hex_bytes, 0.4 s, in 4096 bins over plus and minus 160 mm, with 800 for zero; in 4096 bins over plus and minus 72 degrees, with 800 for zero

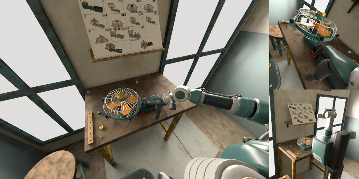R 81 475 316, -20 96 -18, -86 -9 50, 55, tips 15 -1 124, 15 94 125, 7 44 74, -10 40 66, -22 39 60. Base. Head -21 43. Camera 498, -1 66 75, 100 2 0

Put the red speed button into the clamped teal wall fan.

84E74981D7FF8027FB6EE800800800800800800800800800800800800800800800800800800800800
